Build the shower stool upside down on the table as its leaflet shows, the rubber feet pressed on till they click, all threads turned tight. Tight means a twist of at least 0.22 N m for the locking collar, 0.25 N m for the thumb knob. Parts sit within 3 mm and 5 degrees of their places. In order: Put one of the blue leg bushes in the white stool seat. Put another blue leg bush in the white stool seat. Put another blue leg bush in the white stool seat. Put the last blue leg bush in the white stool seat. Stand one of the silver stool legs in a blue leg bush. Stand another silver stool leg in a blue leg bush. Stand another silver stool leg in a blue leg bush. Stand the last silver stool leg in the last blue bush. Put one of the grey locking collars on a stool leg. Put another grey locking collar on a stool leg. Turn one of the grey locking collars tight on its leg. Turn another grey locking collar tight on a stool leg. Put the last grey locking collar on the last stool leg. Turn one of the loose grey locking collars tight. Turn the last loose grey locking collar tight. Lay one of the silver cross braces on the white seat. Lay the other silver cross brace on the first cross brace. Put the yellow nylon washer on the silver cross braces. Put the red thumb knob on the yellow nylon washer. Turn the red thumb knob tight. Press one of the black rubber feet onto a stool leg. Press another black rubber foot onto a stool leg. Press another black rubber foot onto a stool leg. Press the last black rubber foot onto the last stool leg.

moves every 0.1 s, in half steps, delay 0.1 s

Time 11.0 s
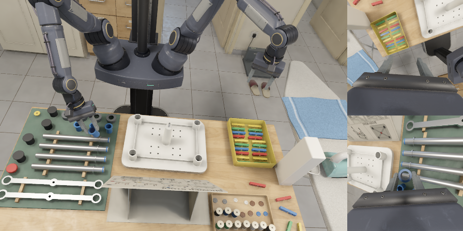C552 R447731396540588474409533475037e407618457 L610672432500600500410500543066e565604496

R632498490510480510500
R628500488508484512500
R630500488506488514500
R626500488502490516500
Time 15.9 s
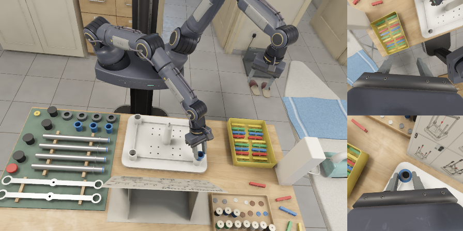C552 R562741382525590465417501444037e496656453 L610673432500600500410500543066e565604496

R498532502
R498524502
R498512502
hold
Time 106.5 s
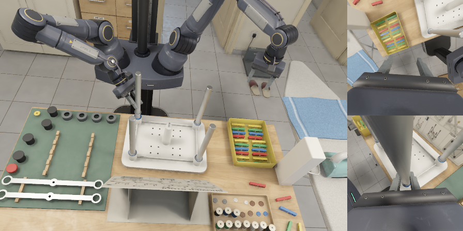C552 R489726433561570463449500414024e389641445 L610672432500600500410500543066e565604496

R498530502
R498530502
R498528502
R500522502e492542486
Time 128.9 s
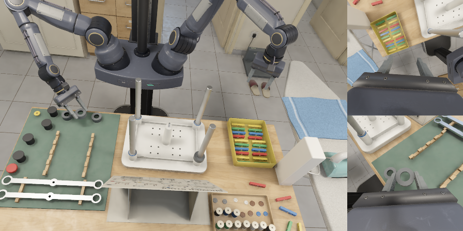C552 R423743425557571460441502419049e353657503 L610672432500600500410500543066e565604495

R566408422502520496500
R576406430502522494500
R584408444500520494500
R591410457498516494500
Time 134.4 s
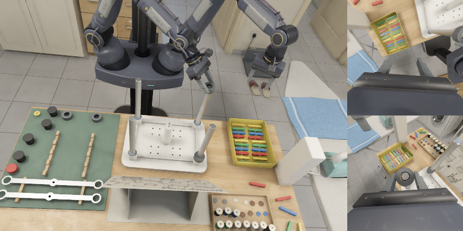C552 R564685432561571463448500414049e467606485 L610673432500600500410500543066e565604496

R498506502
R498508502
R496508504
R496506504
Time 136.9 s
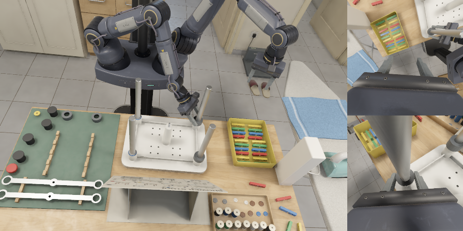C552 R564745432561570463448500414049e500636479 L610673432500600500410500543066e565604496

hold
hold
R498498502500500500515
hold
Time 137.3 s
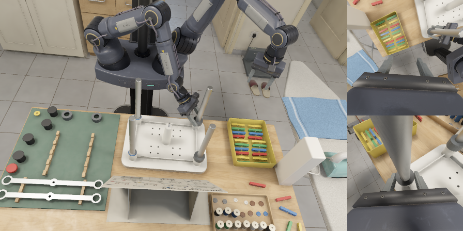C552 R564746432561570463448500414049e500636479 L610673432500600500410500543066e565604496

hold
hold
hold
hold
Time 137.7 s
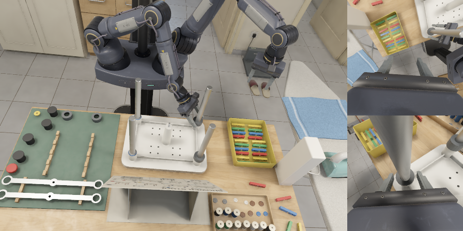C552 R564746432561570463448500414064e500636479 L610673432500600500410500543066e565604496

hold
hold
R476492515 L488518504494504500500
R451480531500498500504 L480544503488508498500
R433452540500496502500 L472576503486506488500
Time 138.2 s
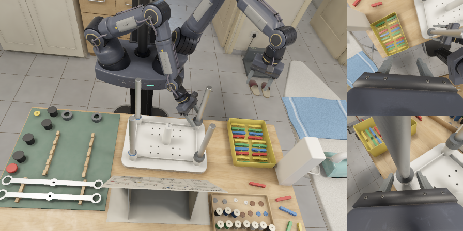C552 R561745434561570463448500414064e500635480 L609676432500600497411501545066e565604497

R427428540502494506500 L468600501489504480500
R425404536506494512500 L466616501493504474500
R427392526507492518500 L468620501495504472500
R428386512507492522500 L464620501493510478500
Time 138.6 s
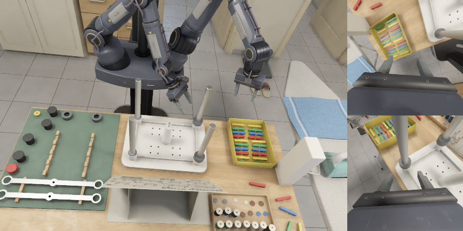C552 R546729442558575468452499412068e486619483 L603697432514599490414517547066e564603501

R426380500507492524500 L456622503490516488500
R424382486507490524500 L450608506486522504500
R425386470507486522500 L448590510483524518500
R421394452509482518500 L454564511483520524500
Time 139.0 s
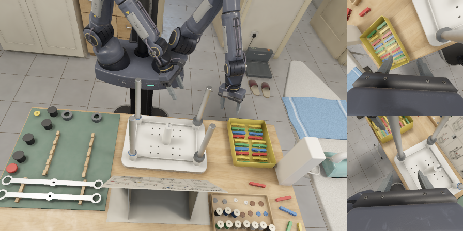C552 R531705441547585476459497409068e454604480 L594722433516597480421524556066e565604492

R420408440510480512500 L464540511485516524500
R416426427510476504500 L470524509485514524500
R412444419510474496500 L472520509487512526500
R406474417510476486500 L470518509487512526500
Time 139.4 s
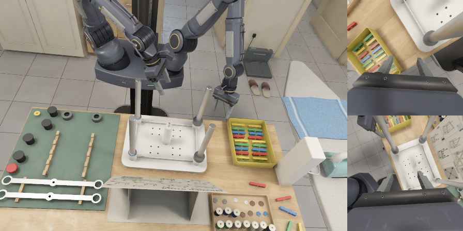C552 R514687428545589489473501404068e429603473 L587730435496595470424517563066e572608491

R402502421509476480500 L466518509485514528500
R394530435507480478500 L460520513483516534500
R391550453505484476500 L458522513481518537500
R391568475503488478500 L454526513479518537500
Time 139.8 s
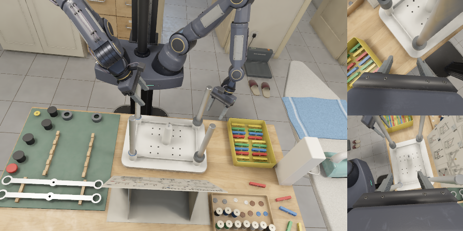C552 R493690413557582501489509401068e413609466 L579735437472588462428507569066e582613494

R392580495499494480500e432534490 L454526511479516533500
R398586513496500484500e436528502 L456524505481514529500
R401586525494506486500 L458522499485512522500
R401590535494510490500 L462518489492508512500
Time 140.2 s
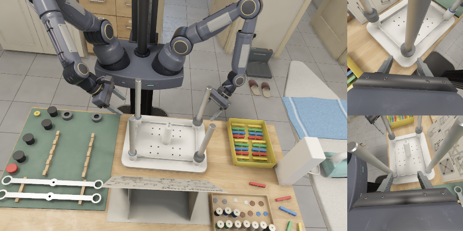C552 R471706413568573502493509401068e398616464 L570740438449573456435501576066e596624496

R405590543492514494500 L470512485
R410590549492514498500 L484506490
R414590555492514500500 L494502498500500500500
R422590556494514502500
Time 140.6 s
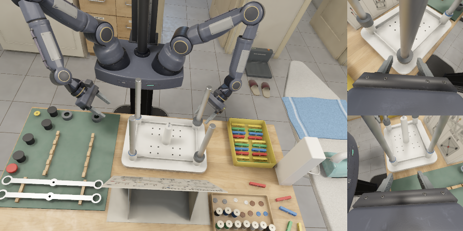C552 R452726422571570492484504401068e384624469 L565743435445571455437500578066e601630495

R428592556494512504500 L500498502
R445586548496508504500
R463572537498504502500
R479558523
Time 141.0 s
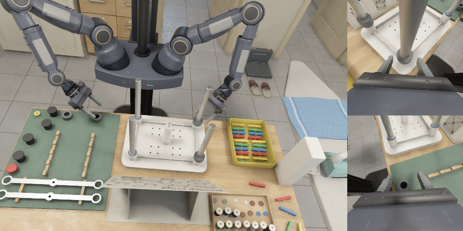C552 R439744433569570484477500403068e369636474 L565743435445571455437500578066e601630495

R490542510
R498522504
R500506502
hold
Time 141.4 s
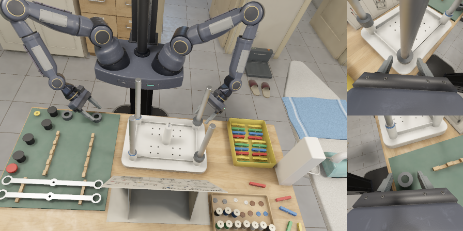C552 R437752435569570483476500403068e364645473 L565743435445571456437500578066e601630495

hold
hold
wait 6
R502520502
R502538504
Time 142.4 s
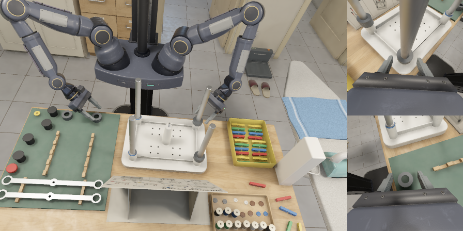C552 R438752435569571483476500403068e364645473 L565743435445571455437500578066e601630495

R500544504
R500534502
R500518502
hold
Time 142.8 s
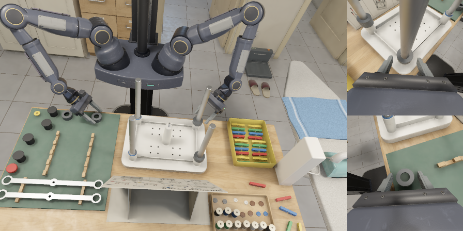C552 R438760435569571483476500403068e361654471 L565743435445571455437500578066e601630495

R500500502
R500500502498500500465
hold
R500498502500500500500
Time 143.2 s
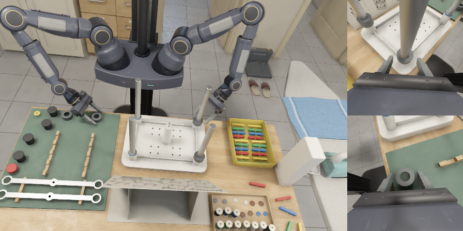C552 R438761435569571483476500403068e361655471 L565743435445571455437500578066e601630495

hold
hold
hold
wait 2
R500472502
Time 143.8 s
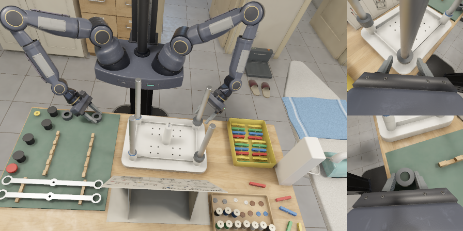C552 R438761435569571483476500403049e361655471 L565743435445571455437500578066e601630495

R504444500500498500500
R524416493500488500500e548412493
R546402485500478500500e569402480
R561390484500474500500e578400486
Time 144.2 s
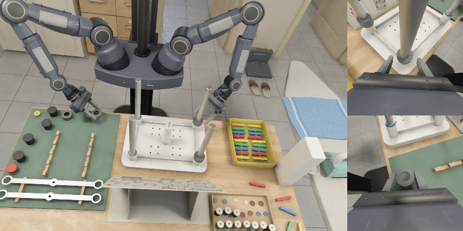C552 R440750434569571485479500402049e366644471 L565743435445571455437500578066e601630495

R562388492500474498500e574410504
R560382500500476498500
R556380504500478498500
R554376508500480498500
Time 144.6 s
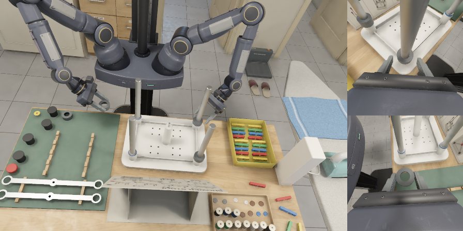C552 R452727432570571498498500400049e382624471 L565743435445571455437500578066e601630495

R552374514500480498500
R552376516500480498500
R554380516500480498500
R560384514500482498500
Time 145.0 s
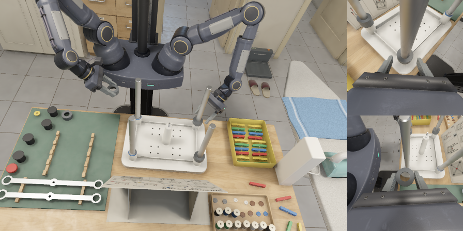C552 R464701434570571509512500401049e394611483 L565743435445571455437500578066e601630495

R566386514500482498500
R570408510500484498500
R574428502500486498500
R568462496500488498500
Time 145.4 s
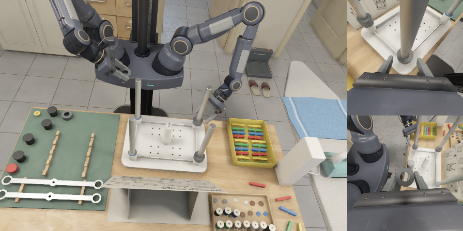C552 R477678436568571517525500403049e399607487 L565743435445571455437500578066e601630495

R556492494500488498500
R530518495
R510526498
R498518502498500500500
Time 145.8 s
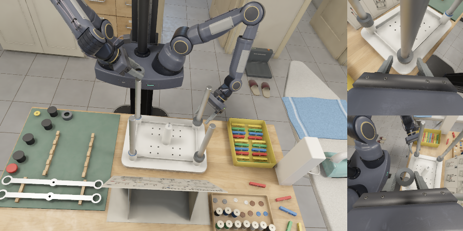C552 R489675434567570523533500406049e400609477 L565743435445571456437500578066e601630495

R498506502
hold
R498500502
hold
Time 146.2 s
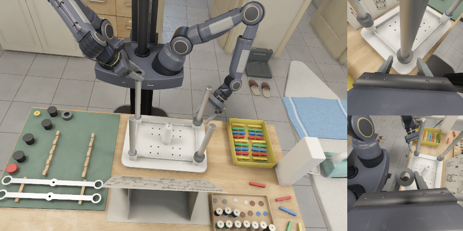C552 R489678434567571523533499406049e400610476 L565743435445571455437500578066e601630495

hold
hold
R496500502
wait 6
R498512502
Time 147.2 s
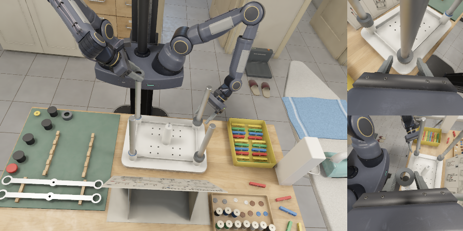C552 R489678434567571523533499406049e400610476 L565743435445571455437500578066e601630495

R498526502
R498532502
R498528502
R496518502
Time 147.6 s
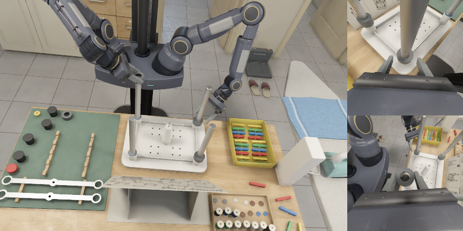C552 R489682434567571523533499406049e399611473 L565743435445571455437500578066e601630495

R498510502
hold
R498500502
hold
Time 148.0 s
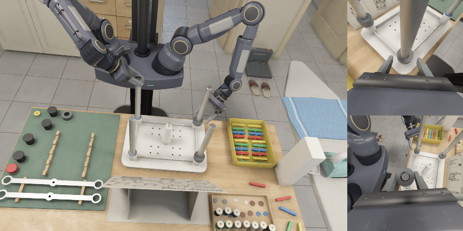C552 R489685434567571523533499406049e399612472 L565743435445571455437500578066e601630495

R498502502
R498504502
R498504502
R498504502
R498506502
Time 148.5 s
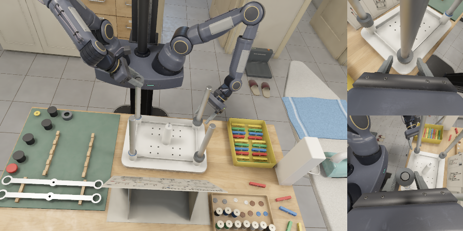C552 R489686434567571523533499406049e399612472 L565743435445571455437500578066e601630495

R498508502
R498508502
R498506502
hold
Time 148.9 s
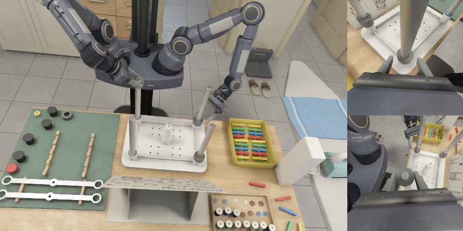C552 R489688434567571523533499406049e399613471 L565743435445571455437500578066e601630495

hold
hold
R500526504 L490506494500500500494
R500554502 L480512485
R498582500 L478514483
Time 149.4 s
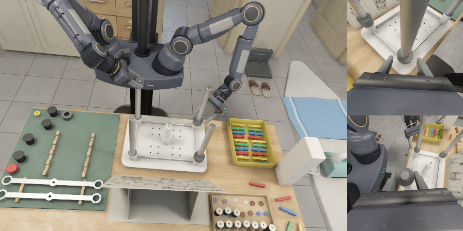C552 R489690434567571523533499406049e399613469 L565743435445571455437500578066e601631494

R496600500 L482512487
R498608504500500500500 L488506494
R498608504 L494500500500500500487
R498608502 L498498502
